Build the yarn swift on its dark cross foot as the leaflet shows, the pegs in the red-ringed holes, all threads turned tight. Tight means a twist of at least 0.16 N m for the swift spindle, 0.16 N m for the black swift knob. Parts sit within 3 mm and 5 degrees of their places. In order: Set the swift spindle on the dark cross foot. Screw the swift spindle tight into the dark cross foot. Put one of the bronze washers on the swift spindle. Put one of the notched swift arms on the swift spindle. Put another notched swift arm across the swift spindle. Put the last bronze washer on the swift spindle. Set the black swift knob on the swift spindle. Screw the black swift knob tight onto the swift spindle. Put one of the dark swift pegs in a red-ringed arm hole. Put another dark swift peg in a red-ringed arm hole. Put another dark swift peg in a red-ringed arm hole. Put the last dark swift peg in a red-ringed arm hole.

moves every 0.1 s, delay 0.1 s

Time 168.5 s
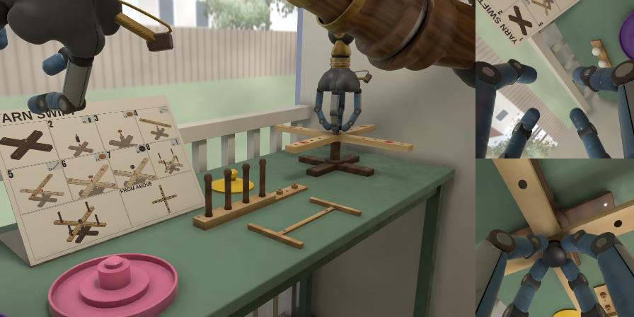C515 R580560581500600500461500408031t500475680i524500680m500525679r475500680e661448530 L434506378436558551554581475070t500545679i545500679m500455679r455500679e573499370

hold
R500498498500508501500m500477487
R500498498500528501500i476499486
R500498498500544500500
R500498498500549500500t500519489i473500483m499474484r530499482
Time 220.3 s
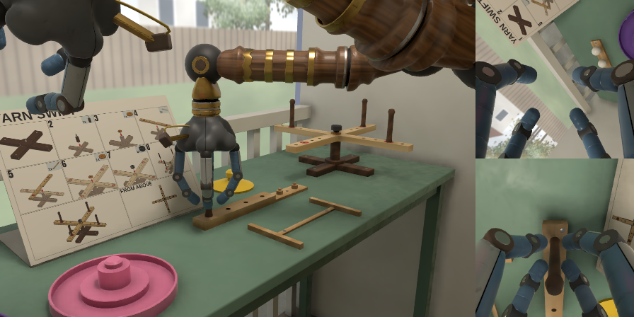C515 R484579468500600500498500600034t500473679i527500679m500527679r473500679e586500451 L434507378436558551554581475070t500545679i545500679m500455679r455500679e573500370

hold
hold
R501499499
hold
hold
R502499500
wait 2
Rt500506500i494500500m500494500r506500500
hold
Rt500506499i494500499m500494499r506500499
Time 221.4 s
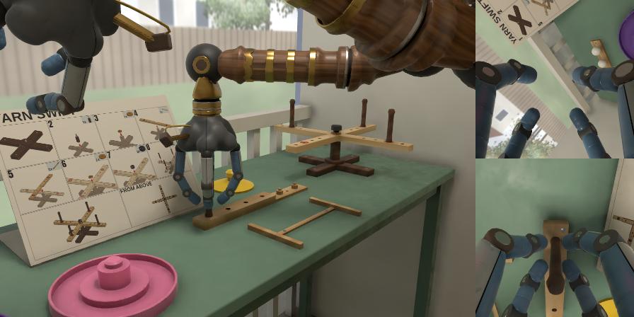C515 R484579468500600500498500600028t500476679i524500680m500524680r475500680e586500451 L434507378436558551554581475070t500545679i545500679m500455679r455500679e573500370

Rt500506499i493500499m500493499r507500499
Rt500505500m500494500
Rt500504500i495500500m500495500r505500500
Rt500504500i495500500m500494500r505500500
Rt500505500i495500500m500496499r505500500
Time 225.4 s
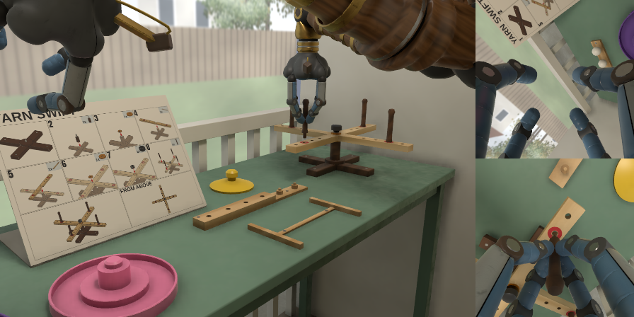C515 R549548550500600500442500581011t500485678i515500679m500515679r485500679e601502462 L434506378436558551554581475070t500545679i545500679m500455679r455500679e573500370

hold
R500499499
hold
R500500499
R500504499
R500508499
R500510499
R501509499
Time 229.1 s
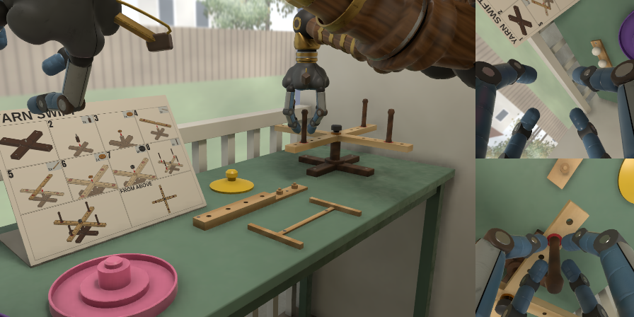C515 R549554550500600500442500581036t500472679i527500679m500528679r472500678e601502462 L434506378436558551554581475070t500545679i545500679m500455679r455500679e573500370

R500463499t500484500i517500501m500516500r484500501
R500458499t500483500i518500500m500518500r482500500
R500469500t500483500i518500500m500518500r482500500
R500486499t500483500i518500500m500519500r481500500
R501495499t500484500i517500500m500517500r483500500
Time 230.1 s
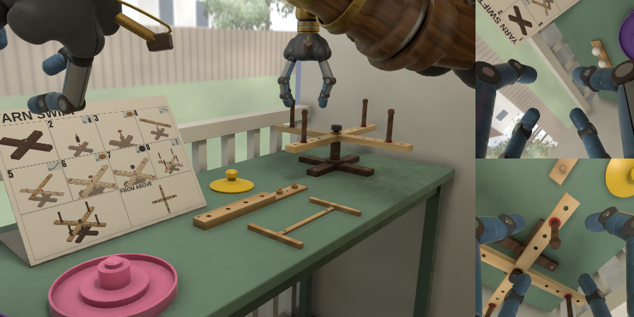C515 R548535551499600502442498581109t500436679i564500679m500564679r436500679e596501464 L434506378436558551554581475070t500545679i545500679m500455679r455500679e573499370

R500492502501500500500e477496493
R501496497e478496489
R501499492499500499500e479496486
R502499493e481496488
R501496497e483496493
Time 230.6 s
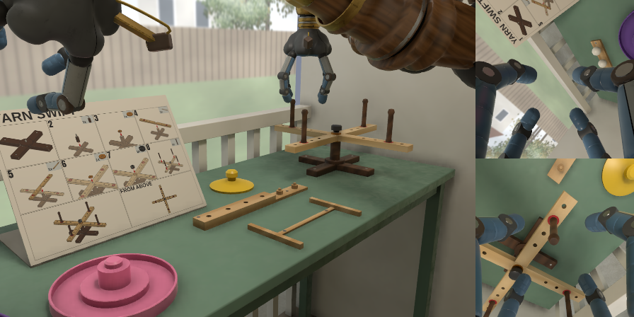C515 R549533550499600501442498581109t500436679i565500679m500564679r435500679e585499458 L434506378436558551554581475070t500545679i545500679m500455679r455500679e573499370

R501494499e485496495
R501494499501500500500e486495496
R501495499e487495495
R501496498e487495496
R501495497e488496497
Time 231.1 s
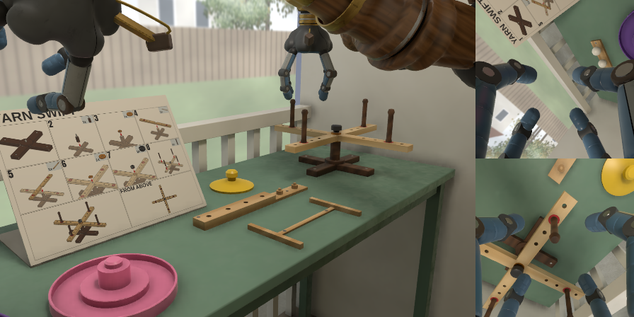C515 R549530550498600502442497581109t500436679i565500679m500564679r435500679e578497455 L434506378436558551554581475070t500545679i545500679m500455679r455500679e573499370

R501495498e490496498
R500495499e490496499
R500495499e491496499
R502495499e491496499
R504489495503500502500e500501493
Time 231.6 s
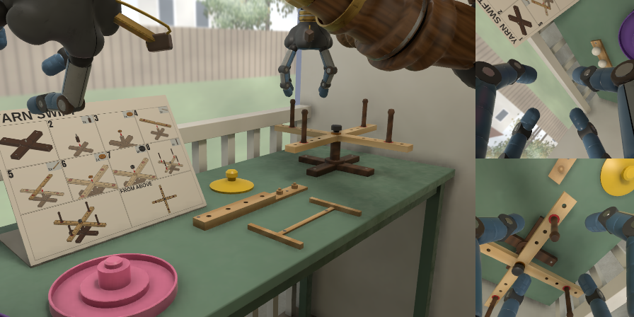C515 R549528550499600502442497581109t500436679i565500679m500564679r435500679e574495454 L434506378436558551554581475070t500545679i545500679m500455679r455500679e573499370

R508478487508500506500
R511474483512500508500
R512480484511500507500
R510488487509500506500
R507494491506500505500
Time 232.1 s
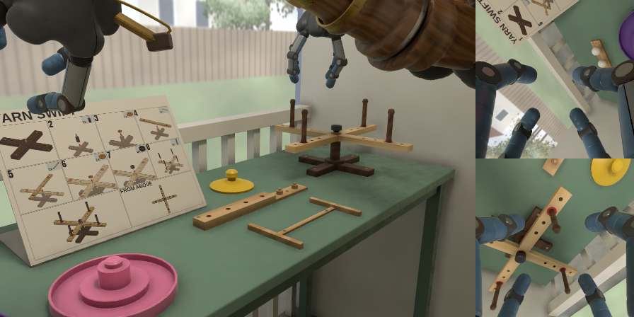C515 R553518543488597521444476579109t500436679i565500679m500564679r435500679e595503446 L434506378436558551554581475070t500545679i545500679m500455679r455500679e573500370

R505496494504500504500
R502497497502500503500
R501499498
hold
hold
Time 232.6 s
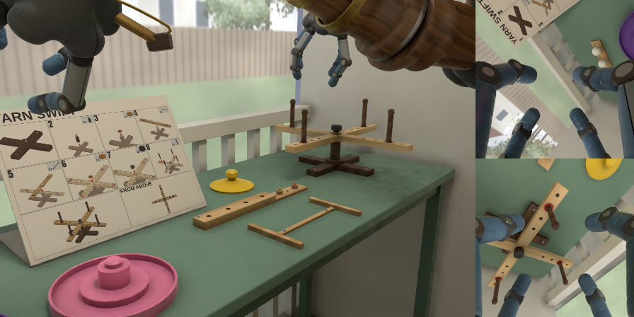C515 R554517542484595525445470578109t500436679i565500679m500564679r435500679e609505448 L434506378436558551554581475070t500545679i545500679m500455679r455500679e573500370

hold
hold
hold
R502500498
hold
hold
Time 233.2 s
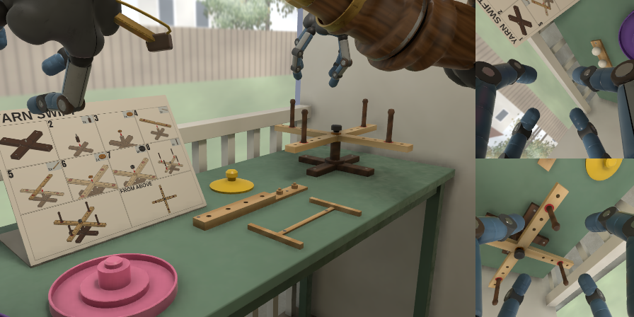C515 R554517542484595525445470578109t500436679i565500679m500564679r435500679e610505448 L434506378436558551554581475070t500545679i545500679m500455679r455500679e573500370

hold
hold
hold
hold
hold
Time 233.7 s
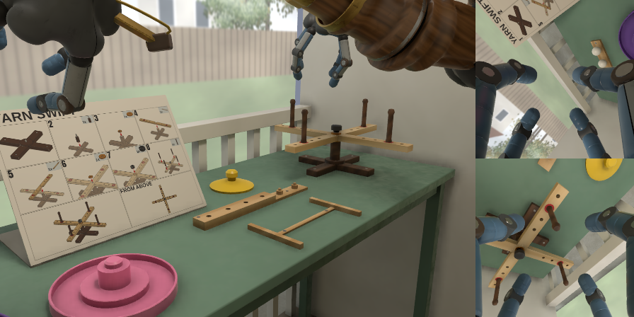C515 R554517542484596525445470578109t500436679i565500679m500564679r435500679e610505448 L434506378436558551554581475070t500545679i545500679m500455679r455500679e573500370

hold
hold
hold
hold
hold
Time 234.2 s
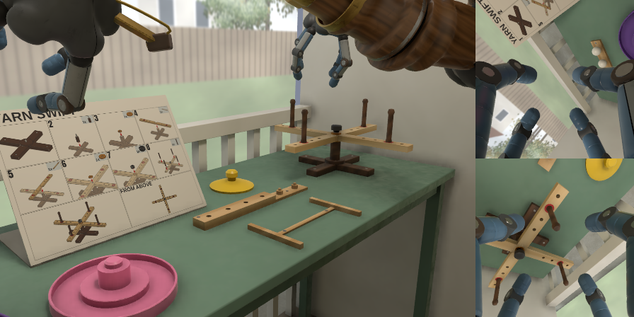C515 R554517542484595525445470578109t500436679i565500679m500564679r435500679e610505448 L434506378436558551554581475070t500545679i545500679m500455679r455500679e573500370

done
